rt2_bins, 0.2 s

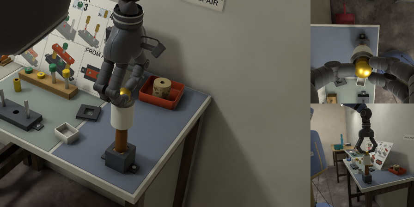R 705 -91 222, 0 -1 -100, -84 -55 1, 21, tips 0 -23 158, 15 20 160, -15 21 160. Base. Camera 416 -749 756, 39 69 -61, 90 -43 9

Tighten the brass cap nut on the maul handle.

0 128 127 128 128 127 55 244 128 128 128 128 128 128 128 128 128 128 128 128
